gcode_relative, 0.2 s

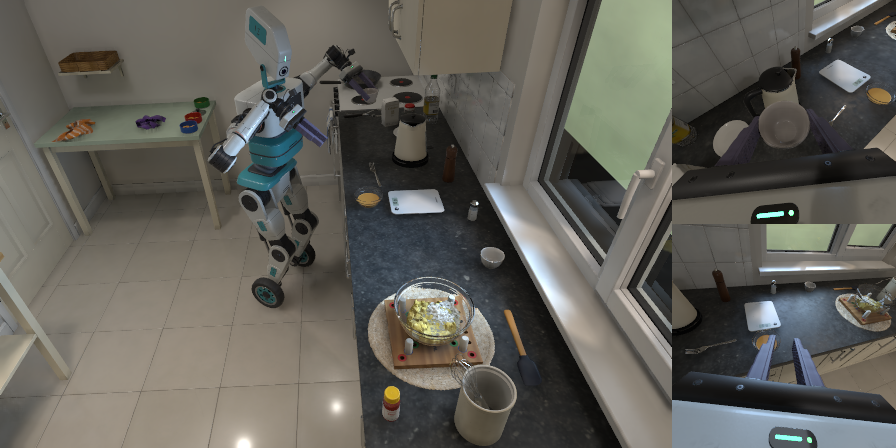R 438 -259 1217, 82 7 -58, 8 -100 0, 31. L 437 259 1215, 76 -7 -64, -9 -100 0, 80. Base. Camera 1205 -1648 2019, -37 70 -61, 90 43 -4

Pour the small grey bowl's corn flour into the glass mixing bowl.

T1 G91 G1 X0.0 Y0.0 Z0.0 A0.0 B0.0 C0.0 S31.9
T2 G91 G1 X5.0 Y10.2 Z-3.7 A0.0 B0.0 C1.5 S70.0
